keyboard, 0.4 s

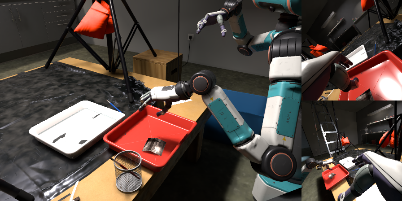R 282 209 1049, -16 64 -76, -97 -22 2, 93, tips 15 -10 122, 21 103 119, 4 105 123, -13 105 119, -28 101 98. L 12 422 695, -32 94 11, 89 34 -30, 47, tips 15 -28 121, 21 -90 123, 3 -90 123, -13 -91 120, -28 -91 104. Camera 558, 0 48 88, 100 0 0

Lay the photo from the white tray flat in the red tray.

esc
